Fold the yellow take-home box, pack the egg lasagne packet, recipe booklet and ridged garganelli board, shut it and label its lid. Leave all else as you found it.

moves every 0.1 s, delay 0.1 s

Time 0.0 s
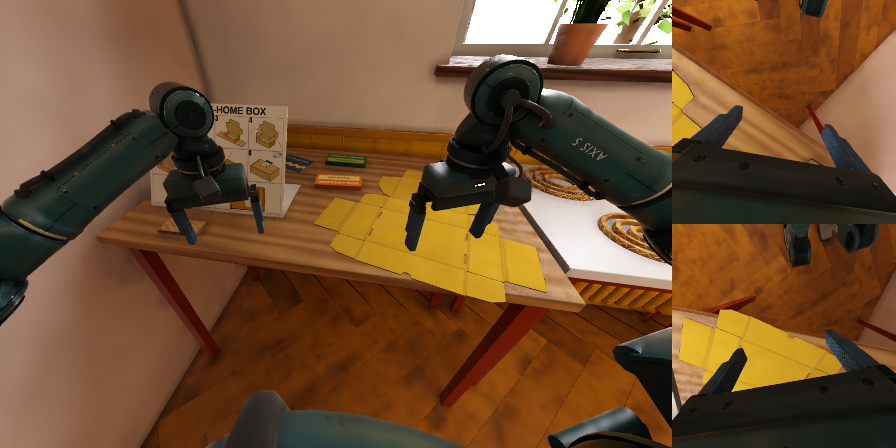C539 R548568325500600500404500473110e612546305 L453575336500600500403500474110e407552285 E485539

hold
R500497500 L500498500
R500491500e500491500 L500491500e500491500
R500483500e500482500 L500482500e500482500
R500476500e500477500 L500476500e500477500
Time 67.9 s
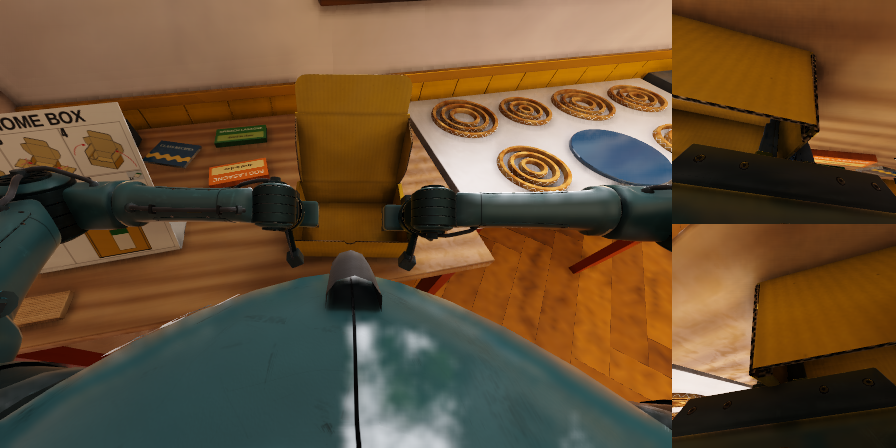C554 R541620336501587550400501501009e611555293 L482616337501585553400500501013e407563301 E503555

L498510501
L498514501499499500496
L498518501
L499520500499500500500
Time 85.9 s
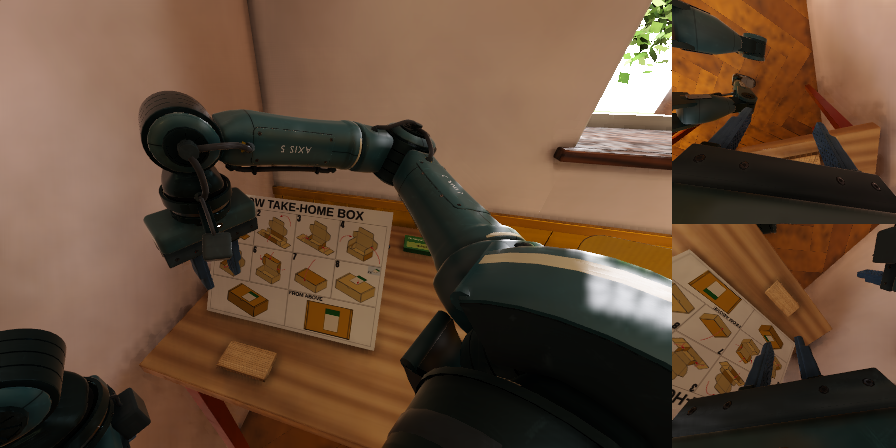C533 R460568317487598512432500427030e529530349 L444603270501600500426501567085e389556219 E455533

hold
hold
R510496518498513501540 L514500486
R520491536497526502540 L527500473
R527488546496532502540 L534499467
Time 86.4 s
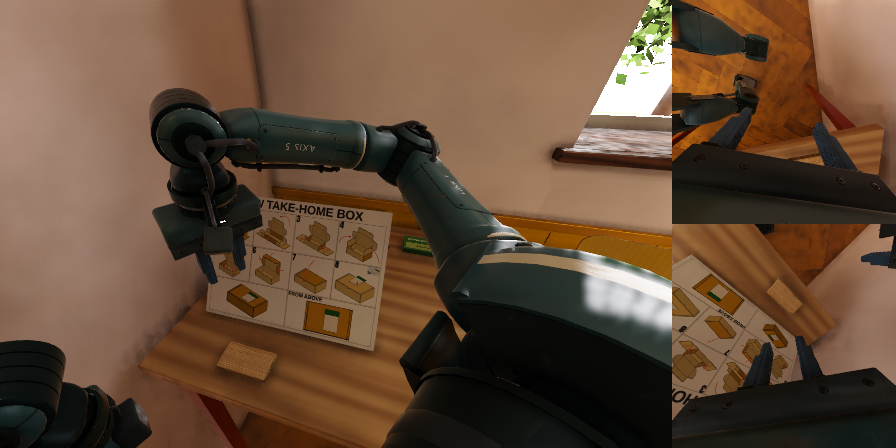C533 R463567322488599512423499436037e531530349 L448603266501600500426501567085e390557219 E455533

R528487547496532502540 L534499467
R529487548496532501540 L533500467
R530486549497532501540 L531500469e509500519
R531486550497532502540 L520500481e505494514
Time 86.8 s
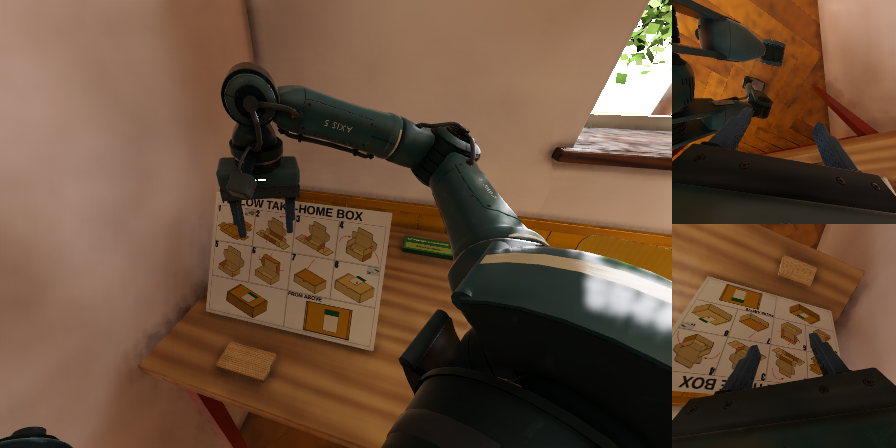C533 R474561342491599511403494478073e547531350 L462602253500600500426500567085e392559224 E455533

R532486552497532502533 L507500493
R533488553497532501500
R533491553498532501500
R534497552498532501500e515500496
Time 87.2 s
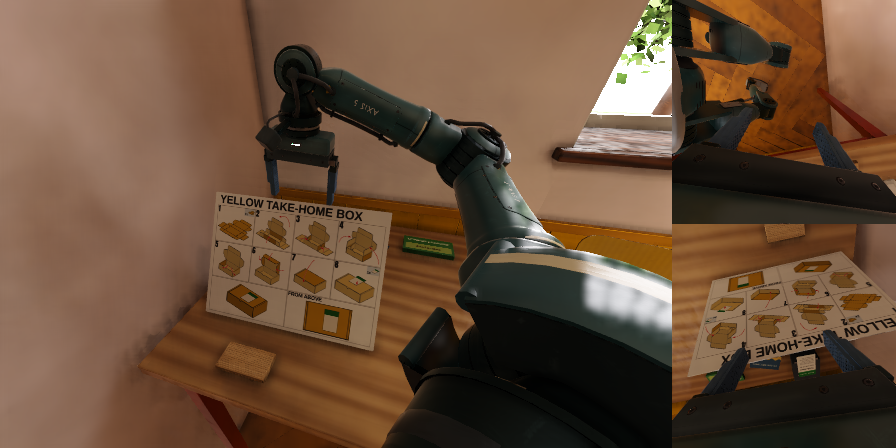C533 R488556364494599510404492525109e557532348 L465603249500600500426501567085e394557227 E455533

R535504552498532502500e515502496
R534516548498532502500e513505497
R532529543498532501500
R528540534498532500500
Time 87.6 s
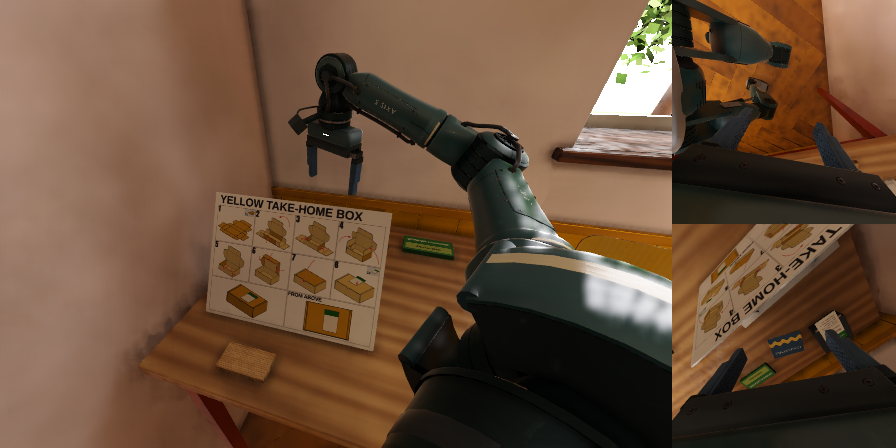C533 R502560385496600508426492567110e564533347 L465603249501600500426501567085e394557227 E455533

R525547526498532501500
R523550522498532501500
R522549520498532501500
R520546518498532501500
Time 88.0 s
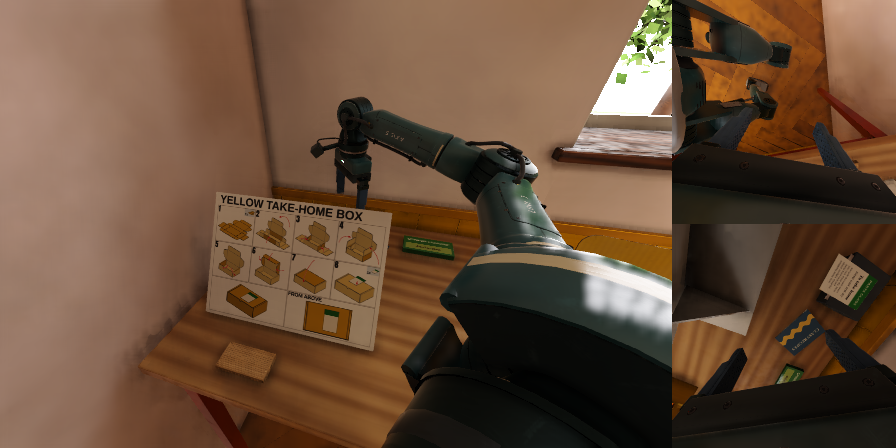C533 R513579397498600506465494594110e569539346 L465603249501600500426501567085e393557227 E455533

R520544516498532501500
R519541515498532500500
R518539514498532500500
R516536512498532500500
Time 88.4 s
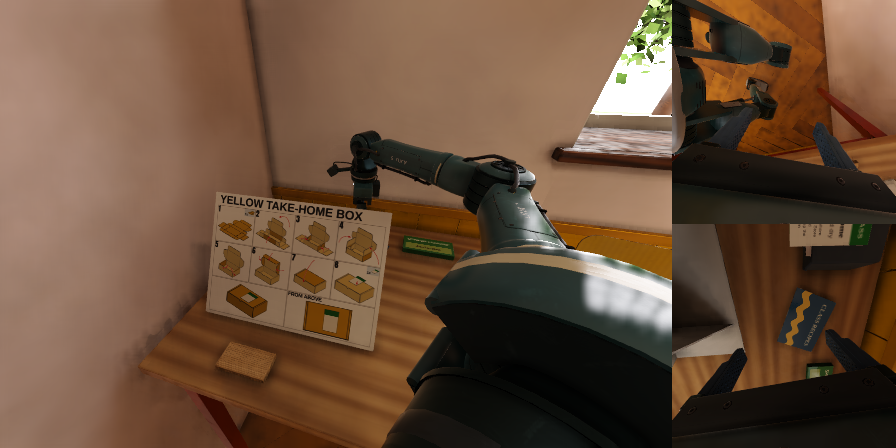C533 R521597404500600503512497599110e570543345 L465603249501600500426501567085e393557227 E455533

R515533511498531501500
R513528510499529501500
R512525509499524500500
R509520507499514500500
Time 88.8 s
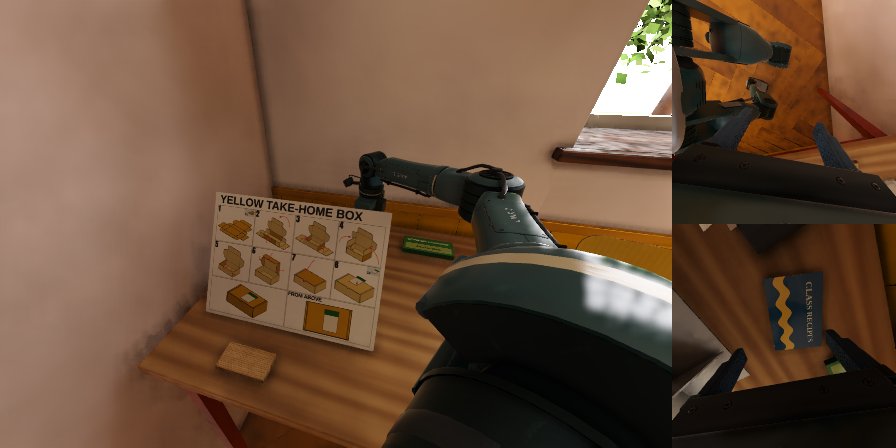C533 R527611408500600500554500584110e569547346 L465603249501600500426501567085e394557227 E455533

R507516505500505500500e497501501
R506511504
R503506503
R501503501
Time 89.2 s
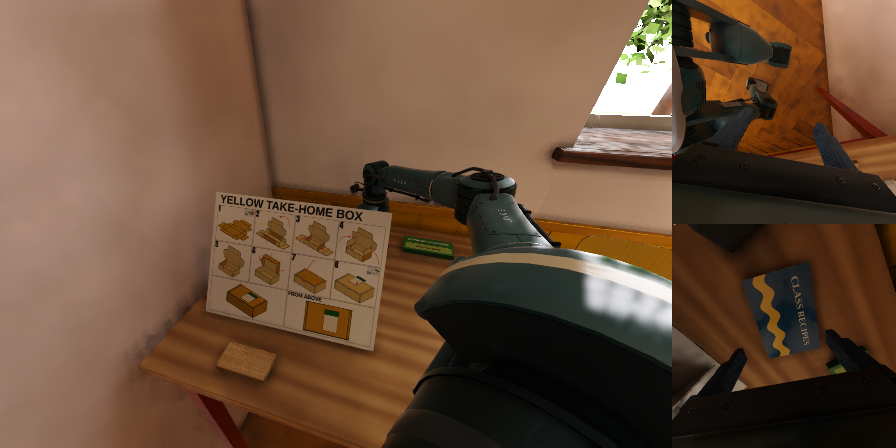C533 R530617410500600500561500579110e567549346 L465603249501600500426501567085e394557227 E455533

hold
hold
R502510501
R503521503
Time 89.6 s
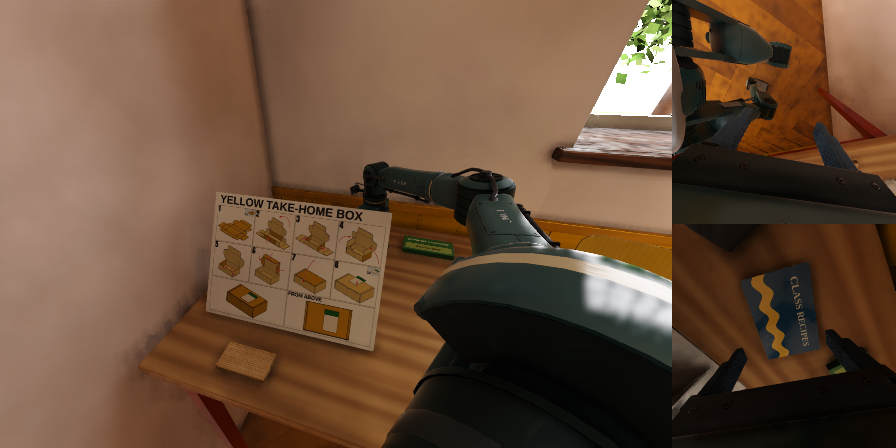C533 R531618411500600500560500580110e567549346 L465603249501600500426501567085e394557227 E455533

R503526503500499500500
R502525502
R501520501
R500515501
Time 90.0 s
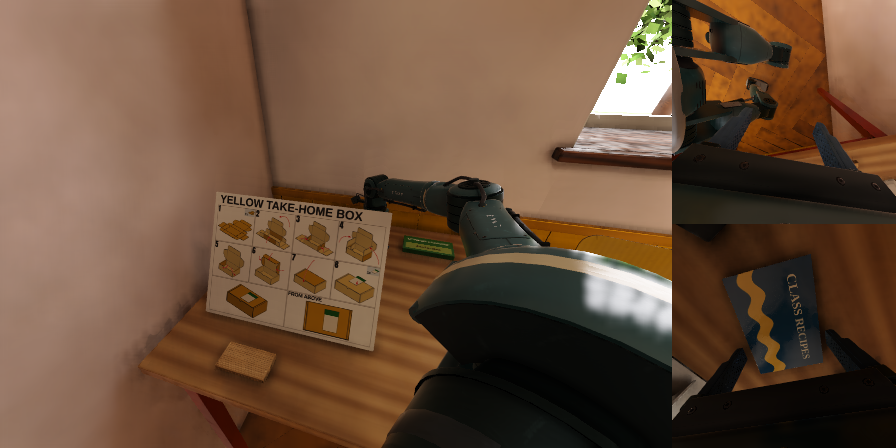C533 R532628411500600500560500580110e564552347 L465603249501600500426501567085e394557227 E455533

R500509500
hold
R500504500499499500480
hold
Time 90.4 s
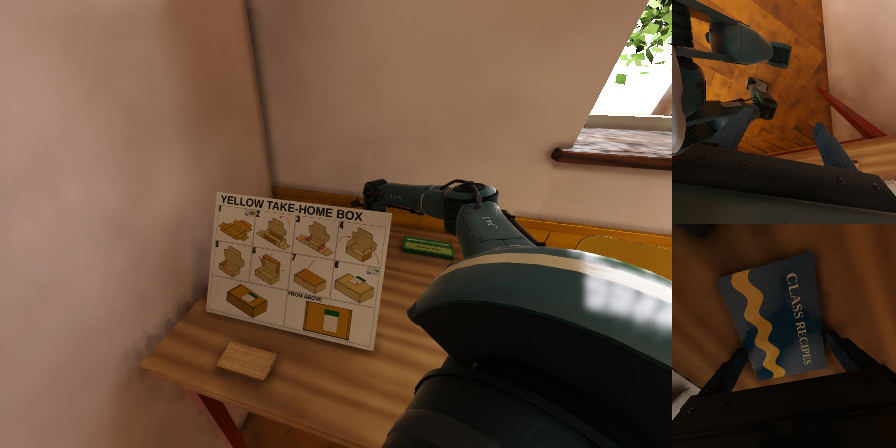C533 R532630412500600500560500580110e563554347 L465603249501600500426501567085e394557228 E455533

hold
hold
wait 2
R498482498
R497460495
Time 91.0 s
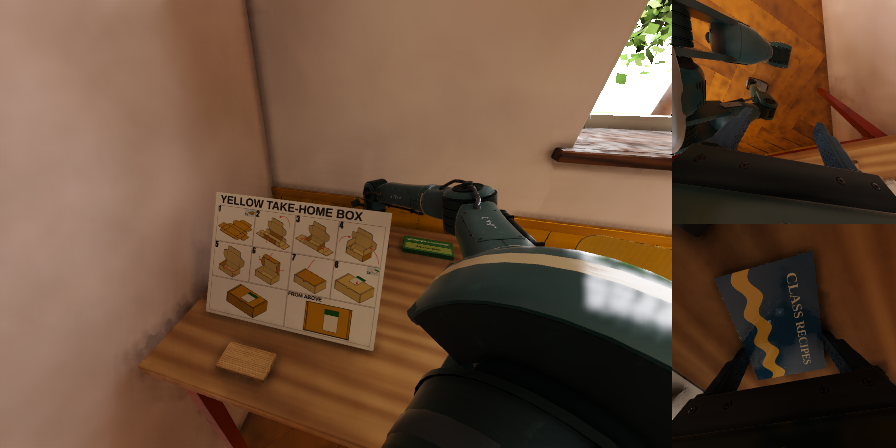C533 R532630412500600500560500580099e562554347 L465603249501600500426501567085e394557228 E455533

R495446490
R492447484
R490450482
R488450482
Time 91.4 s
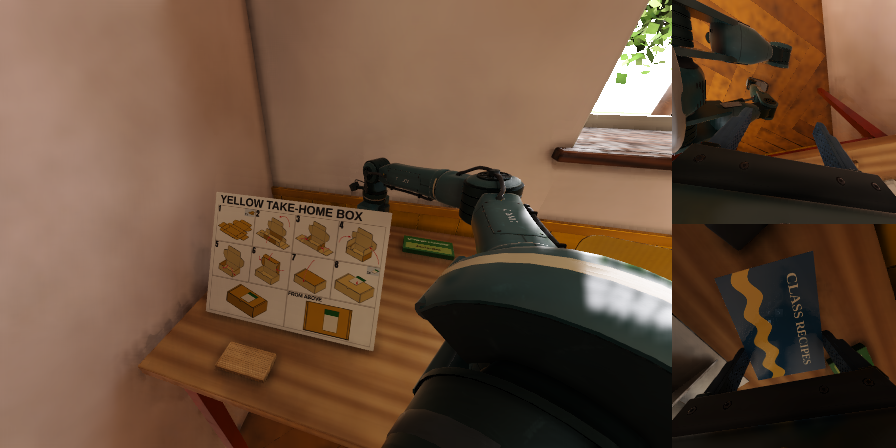C533 R530612408500600500559500581099e570547345 L465603249501600500426501567085e394557227 E455533

R487449482
R488449484
R489449485
R488449486
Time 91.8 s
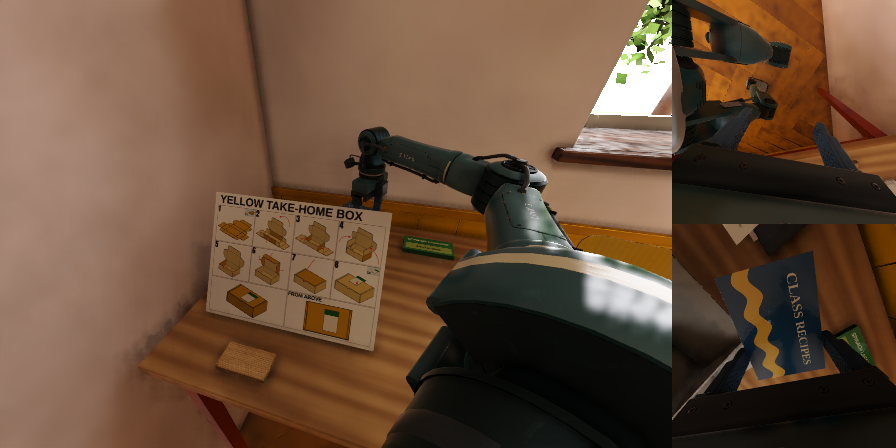C533 R525590401500600500559500580099e573542344 L465603249501600500426501567085e394557227 E455533

R488450484
R487451482e493485502
R486455476
R484460469
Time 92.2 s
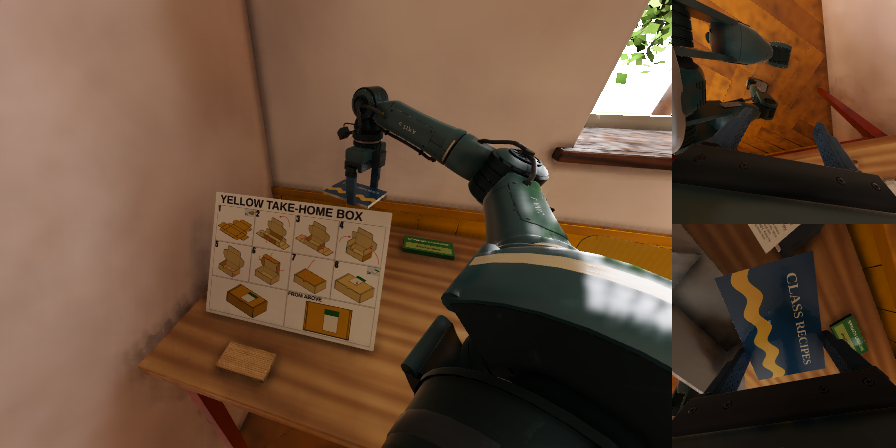C533 R520569394500600500560500580099e571537344 L465603249501600499426501567085e394557227 E455533

R483468462
R482475457e503487497
R482485453e505487496
R482493450e504493497
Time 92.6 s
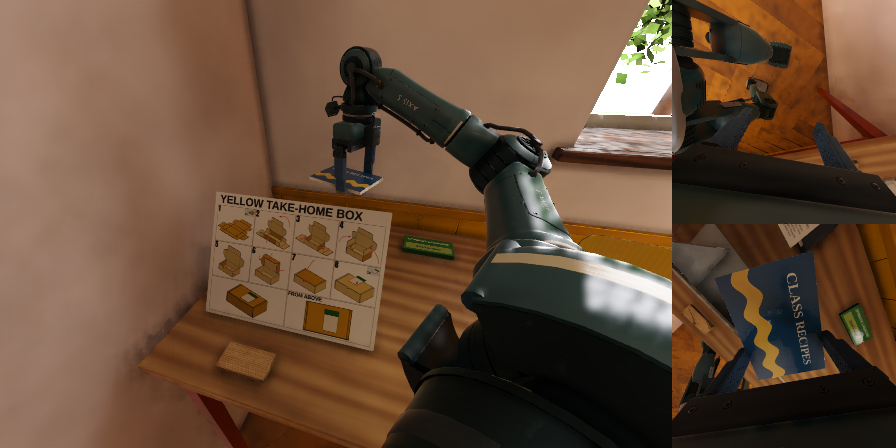C533 R513555378500600500559500580099e571533344 L465603249501600499426501567085e394557227 E455533

R482500450e501498499
R481503450e497499501
R480506449499500500500e495498502
R480510449e492497503
